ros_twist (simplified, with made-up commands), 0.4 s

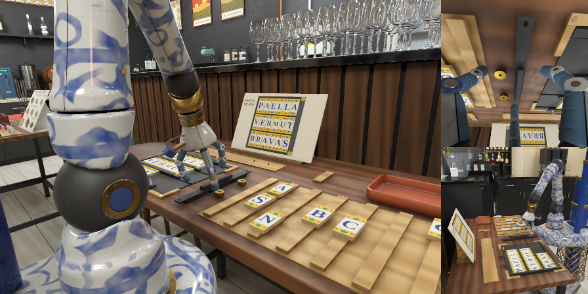R 380 157 44, 25 1 -97, 44 89 13, 99, tips 0 -58 147, 50 29 146, -50 29 146. Base. Camera -63 -344 291, 68 69 -25, 70 -71 -4

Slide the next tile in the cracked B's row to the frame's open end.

twist: {linear: {x: -0.064, y: 0.172, z: 0.001}, angular: {x: -0.08, y: 0.14, z: -0.47}}
gripper: {position: 0.099}
thumb: {thumb_x: 0.000, thumb_y: 0.000, thumb_z: 0.000}
index: {index_x: 0.000, index_y: 0.000, index_z: 0.000}
middle: {middle_x: 0.000, middle_y: 0.000, middle_z: 0.000}
cmd_vel: {linear: {x: 0.000, y: 0.000}, angular: {z: 0.000}}
